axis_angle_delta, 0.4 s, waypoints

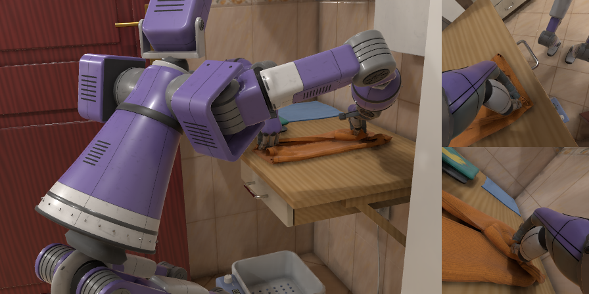R 676 -221 820, 37 14 -92, 69 62 37, 0, tips 15 49 120, 20 58 125, 4 56 124, -12 52 122. L 452 -14 809, 24 43 -87, 41 77 50, 0, tips 15 -42 123, 18 -58 125, 3 -56 124, -12 -52 122. Base. Camera -621 -814 1268, 70 63 -33, 66 -75 -5

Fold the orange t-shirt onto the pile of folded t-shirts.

right position: 1.2 2.1 3.0; rotation: 0.20 -0.92 -0.33 2.0; thumb: 0.4 2.0 -1.1; index: -0.1 -1.8 -0.8; middle: 0.1 -0.7 -0.3; ring: 0.0 0.0 0.0
left position: 0.0 0.0 0.0; rotation: 0.90 0.44 0.00 0.5; thumb: 0.4 -2.9 -1.5; index: 0.1 1.9 -0.8; middle: 0.1 0.8 -0.4; ring: 0.0 0.0 0.0
base: 0.0 0.0 0.0
